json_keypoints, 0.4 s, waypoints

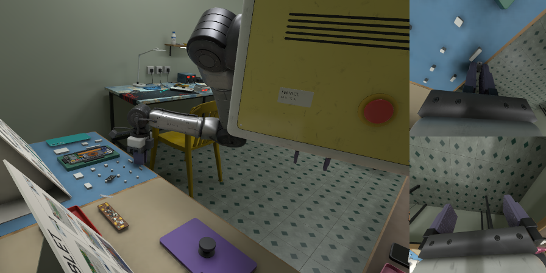R 448 -35 908, 0 0 -100, 0 -100 0, 94. L 196 551 862, 0 0 -100, 99 16 0, 10. Base. Camera -499 28 1310, 87 34 -37, 40 -91 9
{"right": {"points": [447.8, -34.7, 1027.8, 448.0, 22.3, 907.8, 447.9, -91.7, 907.8]}, "left": {"points": [196.0, 550.5, 982.0, 210.6, 552.9, 862.0, 181.2, 548.2, 862.0]}, "base": [0.0, 0.0, 0.000]}

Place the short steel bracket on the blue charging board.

{"right": {"points": [447.4, -34.9, 1028.0, 447.5, 22.0, 908.0, 447.5, -92.0, 908.0]}, "left": {"points": [202.3, 551.2, 981.0, 216.1, 556.1, 861.0, 187.7, 546.3, 861.1]}, "base": [0.0, 0.1, 0.000]}
